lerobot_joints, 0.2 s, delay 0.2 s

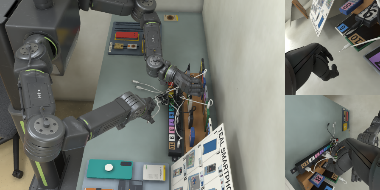R joints 95 72 -113 125 -85 32 101, 447 -187 184, 60 7 -80, -32 94 -15, 1, tips 16 29 91, 17 47 92, 5 38 53, -9 36 47, -18 35 43. L joints 76 17 -101 94 -18 -56 18, 628 -56 234, 96 22 -14, -23 97 -1, 6, tips 14 -26 90, 15 -53 92, 5 -37 62, -9 -34 55, -18 -32 50. Torso joints 792. Base. Camera 492 -991 1109, -7 70 -71, 99 11 0
{"right_j1.pos": 95.3, "right_j2.pos": 72.0, "right_j3.pos": -113.1, "right_j4.pos": 124.9, "right_j5.pos": -84.9, "right_j6.pos": 32.4, "right_j7.pos": 100.8, "right_grip.pos": 1, "right_thumb_x.pos": 15.9, "right_thumb_y.pos": 28.6, "right_thumb_z.pos": 90.5, "right_index_x.pos": 16.8, "right_index_y.pos": 47.1, "right_index_z.pos": 91.6, "right_middle_x.pos": 5.3, "right_middle_y.pos": 37.7, "right_middle_z.pos": 52.6, "right_ring_x.pos": -8.6, "right_ring_y.pos": 36.1, "right_ring_z.pos": 46.7, "right_little_x.pos": -18.4, "right_little_y.pos": 35.3, "right_little_z.pos": 42.8, "left_j1.pos": 75.6, "left_j2.pos": 17.0, "left_j3.pos": -101.5, "left_j4.pos": 94.2, "left_j5.pos": -17.6, "left_j6.pos": -55.8, "left_j7.pos": 18.2, "left_grip.pos": 7, "left_thumb_x.pos": 14.2, "left_thumb_y.pos": -26.4, "left_thumb_z.pos": 90.5, "left_index_x.pos": 15.1, "left_index_y.pos": -52.9, "left_index_z.pos": 92.1, "left_middle_x.pos": 5.0, "left_middle_y.pos": -36.6, "left_middle_z.pos": 62.1, "left_ring_x.pos": -8.7, "left_ring_y.pos": -34.1, "left_ring_z.pos": 55.5, "left_little_x.pos": -18.3, "left_little_y.pos": -32.5, "left_little_z.pos": 49.9, "t1.pos": 792.1, "forward.pos": 0.0, "left.pos": 0.0, "turn_left.pos": 0.0}

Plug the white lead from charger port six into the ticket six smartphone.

{"right_j1.pos": 92.4, "right_j2.pos": 71.0, "right_j3.pos": -112.0, "right_j4.pos": 121.6, "right_j5.pos": -107.4, "right_j6.pos": 13.4, "right_j7.pos": 116.2, "right_grip.pos": 0, "right_thumb_x.pos": 16.9, "right_thumb_y.pos": 41.1, "right_thumb_z.pos": 84.1, "right_index_x.pos": 17.7, "right_index_y.pos": 35.6, "right_index_z.pos": 84.1, "right_middle_x.pos": 5.3, "right_middle_y.pos": 37.5, "right_middle_z.pos": 52.8, "right_ring_x.pos": -9.0, "right_ring_y.pos": 35.6, "right_ring_z.pos": 47.0, "right_little_x.pos": -18.1, "right_little_y.pos": 35.3, "right_little_z.pos": 42.9, "left_j1.pos": 75.7, "left_j2.pos": 17.1, "left_j3.pos": -101.4, "left_j4.pos": 94.3, "left_j5.pos": -17.5, "left_j6.pos": -55.9, "left_j7.pos": 18.1, "left_grip.pos": 7, "left_thumb_x.pos": 14.2, "left_thumb_y.pos": -26.1, "left_thumb_z.pos": 90.4, "left_index_x.pos": 15.0, "left_index_y.pos": -53.3, "left_index_z.pos": 91.4, "left_middle_x.pos": 4.7, "left_middle_y.pos": -36.7, "left_middle_z.pos": 62.0, "left_ring_x.pos": -8.8, "left_ring_y.pos": -34.5, "left_ring_z.pos": 54.7, "left_little_x.pos": -17.7, "left_little_y.pos": -32.6, "left_little_z.pos": 49.3, "t1.pos": 791.3, "forward.pos": -0.1, "left.pos": -0.2, "turn_left.pos": 0.0}
